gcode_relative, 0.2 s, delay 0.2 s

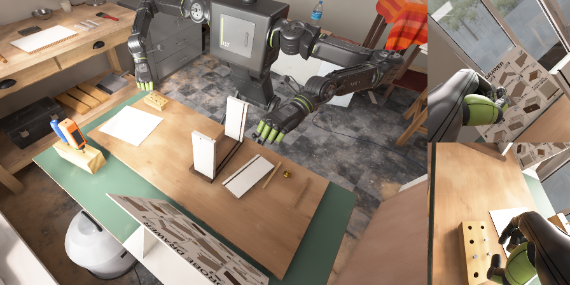R 357 -299 912, 0 0 -100, 59 80 0, 9, tips 18 30 107, 18 64 108, 6 43 75, -10 40 66, -22 39 59. L 505 351 1101, 47 -14 -87, -83 26 -49, 0, tips 35 -65 102, 21 -42 64, 6 -40 64, -10 -38 58, -22 -37 54. Base. Camera 940 504 1594, -54 -39 -74, -60 80 1

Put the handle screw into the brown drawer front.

T1 G91 G1 X0.5 Y-0.3 Z-3.0 A0.0 B0.0 C0.0 S8.8
T2 G91 G1 X-0.4 Y1.1 Z0.1 A-0.3 B0.0 C0.2 S0.0
